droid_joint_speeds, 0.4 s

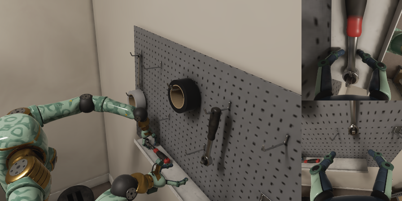R joints 112 101 -93 115 -104 32 -73, 408 -393 1384, 97 8 -22, 9 -100 1, 56, tips 0 -34 97, 0 33 97. L joints 95 8 -102 55 -83 65 -129, 528 -20 1172, 23 -19 -95, -97 -9 -22, 23, tips 0 16 96, 0 -17 97. Torso joints 586. Camera 92 -812 1896, 42 77 -47, 88 -48 0

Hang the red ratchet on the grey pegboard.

[0.00, 0.00, 0.00, 0.00, 0.00, 0.00, 0.00, 0.32, 0.000, 0.000, 0.000, 0.000, 0.000, 0.000, 0.00, 0.00, 0.00, 0.00, 0.00, 0.00, 0.00, 0.90, 0.000, -0.011, -0.002, 0.000, 0.015, 0.000, 0.000]
